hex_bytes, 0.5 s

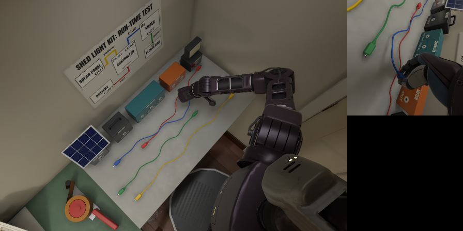R 60 1015 463, 6 84 54, -88 30 -36, 9, tips 13 29 104, 20 50 106, 5 50 105, -8 36 47, -18 35 43. Base. Camera 1075, 0 94 33, 100 0 0

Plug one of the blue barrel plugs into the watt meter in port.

7508E685570C74E46AFFF8017E28067FC8057FF802808800800800800800800800800800800
